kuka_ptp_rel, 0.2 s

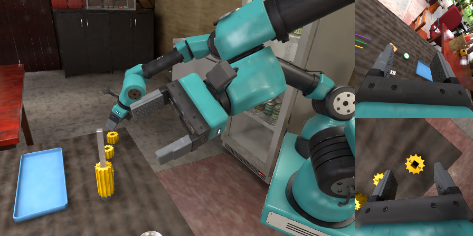R joints -19 70 59 142 -33 29, 792 124 98, 47 11 -88, 23 -97 0, 72. L joints 19 -16 135 61 -43 149, 328 543 416, 56 75 -34, 79 -37 48, 72. Camera 156 800 602, 40 -79 -46, -88 -48 5

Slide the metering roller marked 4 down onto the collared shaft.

L: PTP_REL {A1 1.31, A2 -1.24, A3 -0.59, A4 -0.30, A5 0.34, A6 0.33}
